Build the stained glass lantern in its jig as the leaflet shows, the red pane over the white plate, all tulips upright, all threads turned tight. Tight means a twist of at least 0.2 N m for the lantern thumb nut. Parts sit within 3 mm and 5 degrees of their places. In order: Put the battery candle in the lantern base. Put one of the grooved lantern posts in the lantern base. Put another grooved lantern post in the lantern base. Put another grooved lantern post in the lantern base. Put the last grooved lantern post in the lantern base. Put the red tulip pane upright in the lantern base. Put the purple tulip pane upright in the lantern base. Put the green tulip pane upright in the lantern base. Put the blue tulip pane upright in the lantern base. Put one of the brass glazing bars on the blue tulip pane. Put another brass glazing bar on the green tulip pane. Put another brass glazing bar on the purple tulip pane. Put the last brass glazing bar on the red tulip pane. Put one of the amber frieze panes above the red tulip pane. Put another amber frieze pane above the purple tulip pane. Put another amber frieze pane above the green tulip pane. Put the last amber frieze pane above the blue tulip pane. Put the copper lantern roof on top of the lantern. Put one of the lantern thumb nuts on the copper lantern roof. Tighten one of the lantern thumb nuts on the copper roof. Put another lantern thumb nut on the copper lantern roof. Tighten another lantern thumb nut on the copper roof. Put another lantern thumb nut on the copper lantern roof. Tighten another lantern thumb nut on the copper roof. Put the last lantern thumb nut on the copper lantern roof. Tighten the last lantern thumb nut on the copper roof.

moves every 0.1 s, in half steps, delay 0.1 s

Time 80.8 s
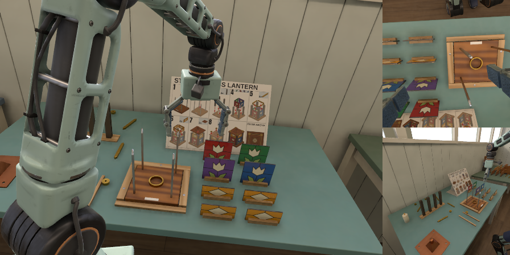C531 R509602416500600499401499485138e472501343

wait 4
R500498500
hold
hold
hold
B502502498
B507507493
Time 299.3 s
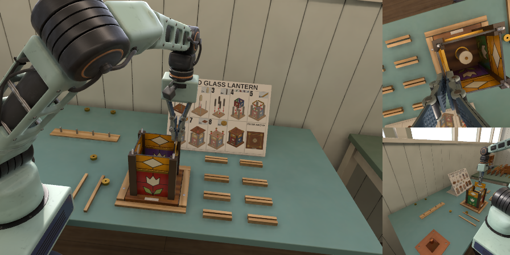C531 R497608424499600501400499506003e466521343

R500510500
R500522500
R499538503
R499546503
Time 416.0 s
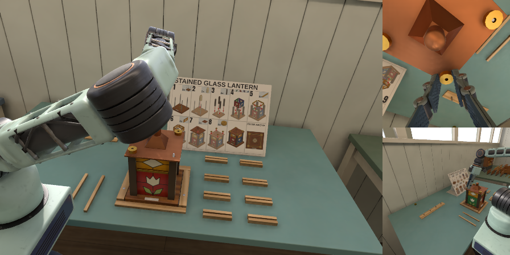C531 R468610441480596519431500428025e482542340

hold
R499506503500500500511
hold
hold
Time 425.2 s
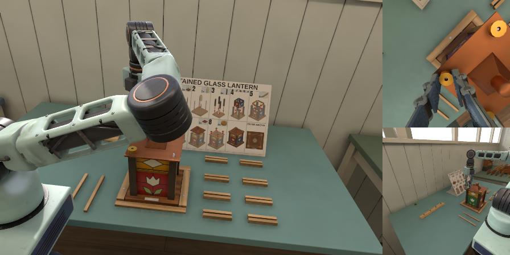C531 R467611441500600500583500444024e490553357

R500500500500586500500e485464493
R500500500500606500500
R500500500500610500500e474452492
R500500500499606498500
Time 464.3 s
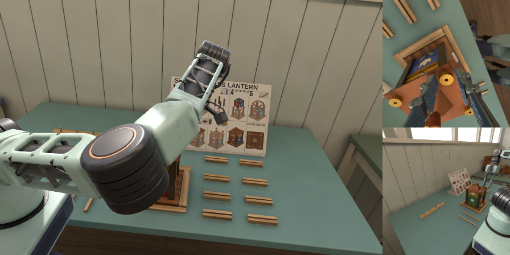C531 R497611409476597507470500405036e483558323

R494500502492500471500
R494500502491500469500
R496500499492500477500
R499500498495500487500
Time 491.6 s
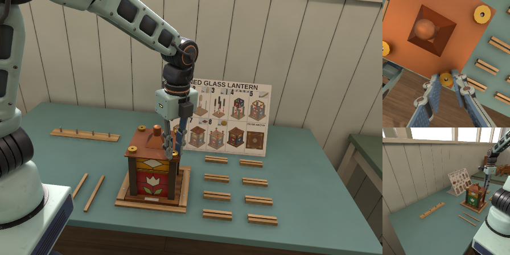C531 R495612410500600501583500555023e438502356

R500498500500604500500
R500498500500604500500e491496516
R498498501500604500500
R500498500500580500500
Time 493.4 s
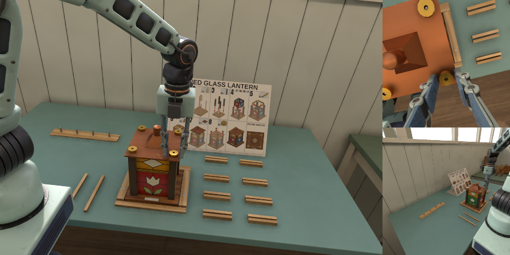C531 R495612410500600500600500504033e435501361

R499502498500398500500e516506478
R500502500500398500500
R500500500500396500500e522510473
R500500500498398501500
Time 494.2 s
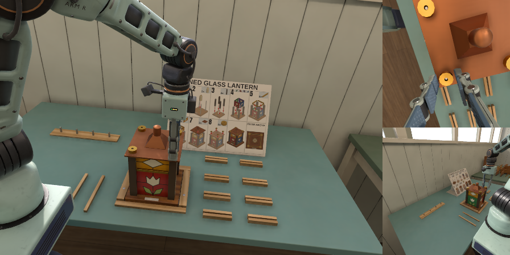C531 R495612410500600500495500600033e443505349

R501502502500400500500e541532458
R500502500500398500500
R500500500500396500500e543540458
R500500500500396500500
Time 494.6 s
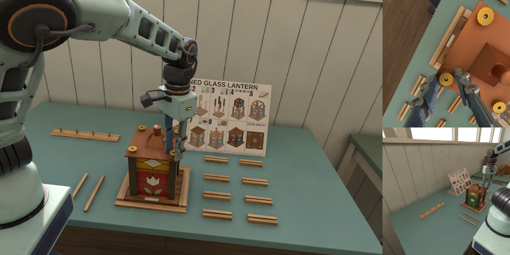C531 R495612410500600500426500567033e452512339

R500502500500398500500
R500502500498398501500e542546469
R500500500498398501500
R500500500500396500500
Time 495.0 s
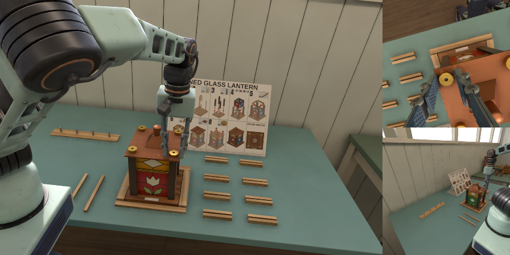C531 R495612410500600500400500496033e461521332

R500500500500398500500e538552476
R500500500500398500500
R500502500500396500500
R500502500500420500500
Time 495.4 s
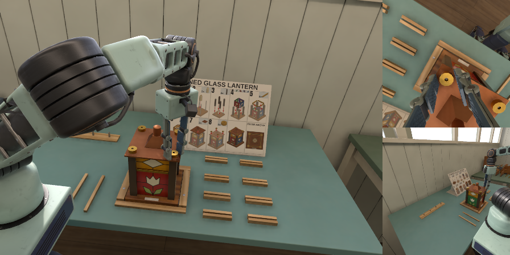C531 R495612410500600500432500426033e469532326

R500500500500462500500
hold
hold
hold
R500500500500500500467
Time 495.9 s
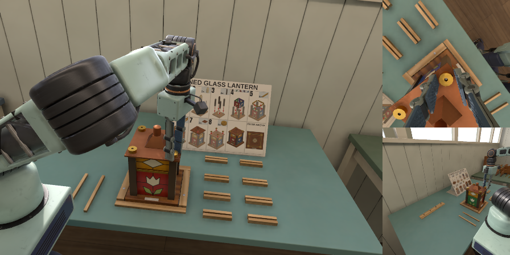C531 R495612410500600500454500411033e472537325

hold
hold
hold
hold
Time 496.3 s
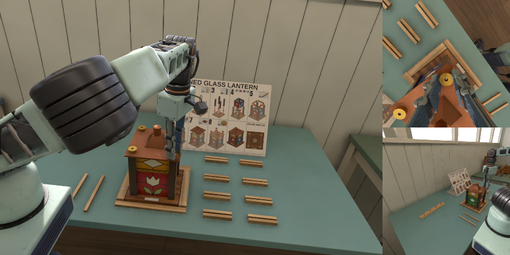C531 R495612410500600500454500411023e472537325

hold
R500500500500526500500e497494503
R500500500500570500500
R500500500500598500500
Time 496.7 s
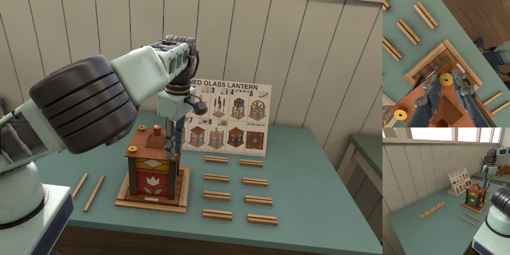C531 R495612410500600500448500415023e471536325

R500502500500606500500e467450520
R500502500500608500500
R500502500500608500500
R500502500498608501500e462452532
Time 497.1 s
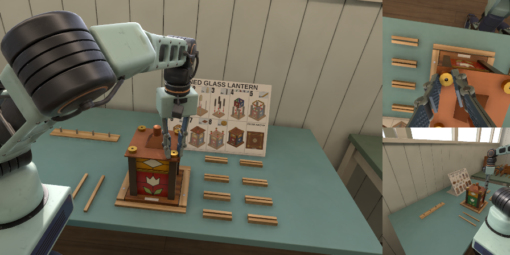C531 R495612410500600501403500476023e464525329

R500502500498606501500
R500500500500608500500e460456537
R500500500500606500500
R500500500500608500500
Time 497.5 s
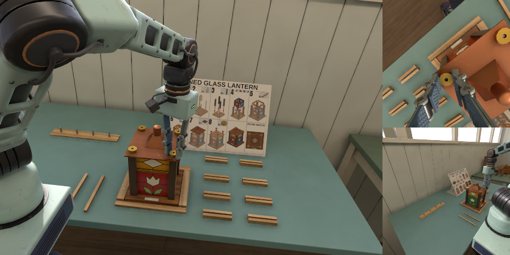C531 R495612410500600500416499555023e455515336

R500500500498608501500e461466545
R500500500498608501500
R500500500499608498500e464474544
R500500500499606498500
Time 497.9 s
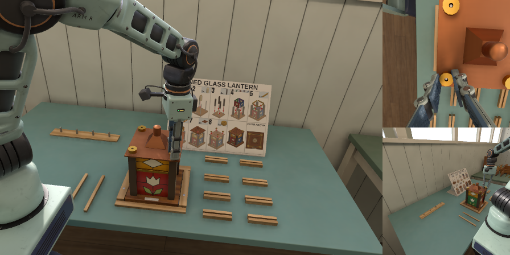C531 R495612410499600500484499599023e446507346

R500500500500606500500
R500500500500608500500e474484536
R500500500498606501500
R500500500498608501500e484492527
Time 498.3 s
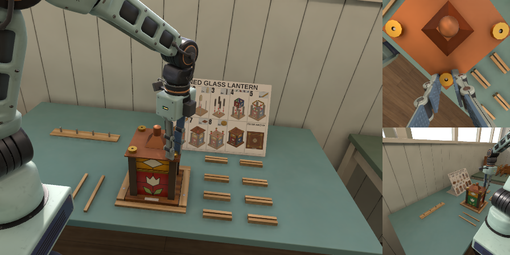C531 R495612410499600501562500579023e439503354

R500500500498608501500
R500500500500608500500
R500500500500606500500e489494517
R500500500500586500500
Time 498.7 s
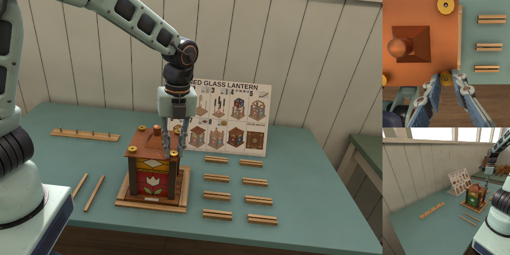C531 R495612410499600500600501510023e435501360

R499500498500540500500
hold
hold
R498500501498502501514
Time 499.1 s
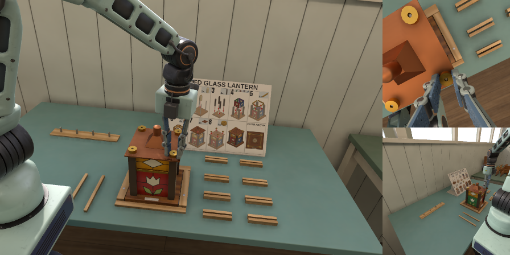C531 R495612410500600500596501472023e434500362

hold
R500500500
hold
hold
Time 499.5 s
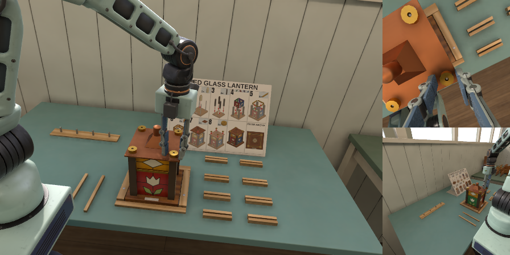C531 R495612410499600500596501471037e435500362

hold
R500490500
R500478500
R496456499
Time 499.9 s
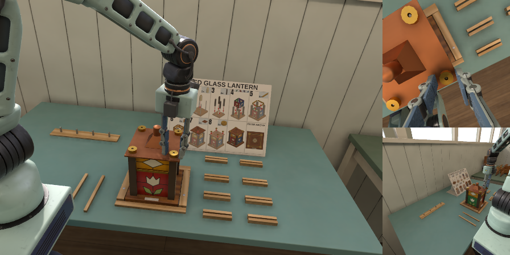C531 R495611410499600500596501471037e434500362

R492438496
R485420493
R480410490500500500532
R477410489
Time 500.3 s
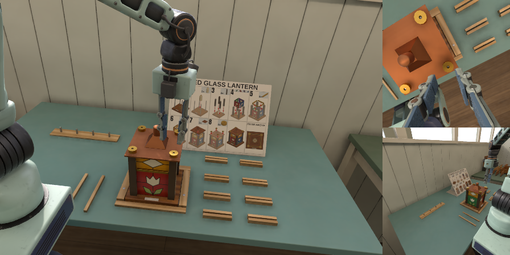C531 R493596409500600500596500471038e424498364

R477424489
R484446491
R489466493
R497486497
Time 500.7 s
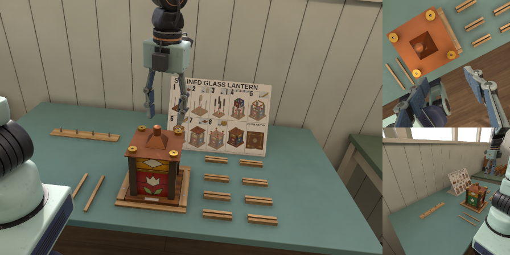C531 R488581406500600500596500471069e411496368

hold
R500500500
hold
hold
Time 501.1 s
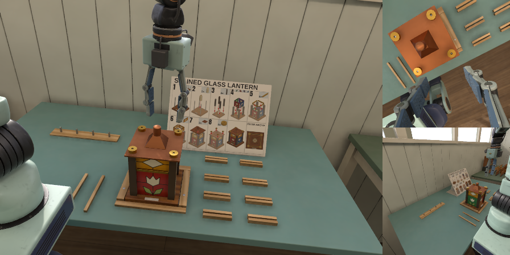C531 R488580406500600500596500471069e410496368

hold
hold
hold
hold
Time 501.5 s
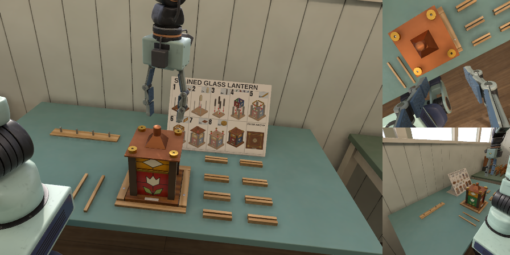C531 R488580406500600500596500471069e410496368

hold
hold
hold
hold
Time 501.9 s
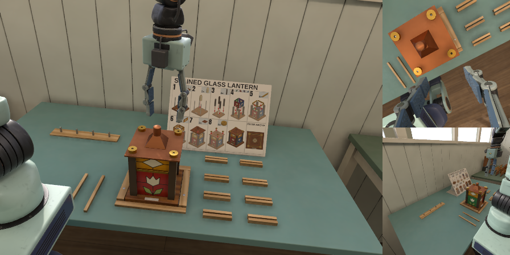C531 R488580406500600500596500471069e410496368

done
